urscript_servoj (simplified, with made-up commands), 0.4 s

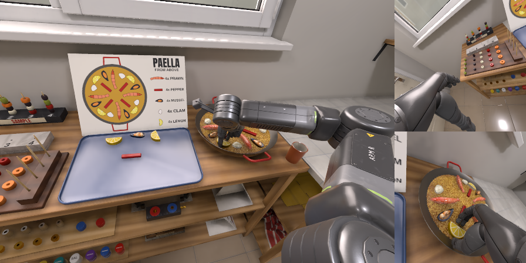R joints 110 81 -106 121 54 -97 108, 418 -461 48, 0 0 -100, 35 -94 0, 35, tips 14 22 124, 24 71 126, 7 72 126, -10 42 58, -22 41 53. L joints 75 76 -27 112 80 -97 28, 443 399 240, 0 0 -100, -100 0 0, 96, tips 15 12 123, 21 -106 124, 4 -106 125, -13 -107 122, -28 -104 102. Torso joints 190. Base. Head -39 34. Camera 138 -56 482, 56 -52 -65, -62 -78 10
right: servoj([1.9262, 1.4214, -1.8548, 2.1134, 0.9427, -1.6955, 1.8928])
right: rq_move(162)
right: set_thumb([0.014, 0.022, 0.124])
right: set_index([0.024, 0.071, 0.126])
right: set_middle([0.007, 0.072, 0.126])
right: set_ring([-0.010, 0.042, 0.058])
right: set_little([-0.022, 0.041, 0.053])
left: servoj([1.3098, 1.3312, -0.4736, 1.9585, 1.3976, -1.6964, 0.4921])
left: rq_move(0)
left: set_thumb([0.015, 0.012, 0.123])
left: set_index([0.021, -0.106, 0.124])
left: set_middle([0.004, -0.106, 0.125])
left: set_ring([-0.013, -0.107, 0.122])
left: set_little([-0.028, -0.104, 0.102])
set_torso([0.190])
set_base([0.000, 0.000, 0.0000])
set_head([-0.6777, 0.5861])

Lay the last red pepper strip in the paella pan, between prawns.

right: servoj([1.9886, 1.3360, -1.7893, 2.1246, 1.0273, -1.7735, 1.8496])
right: rq_move(178)
right: set_thumb([0.015, 0.026, 0.124])
right: set_index([0.024, 0.069, 0.126])
right: set_middle([0.006, 0.069, 0.125])
right: set_ring([-0.010, 0.040, 0.065])
right: set_little([-0.022, 0.040, 0.060])
left: servoj([1.3119, 1.3302, -0.4733, 1.9575, 1.3976, -1.6982, 0.4916])
set_base([0.000, 0.000, -0.0001])
set_head([-0.6748, 0.5859])
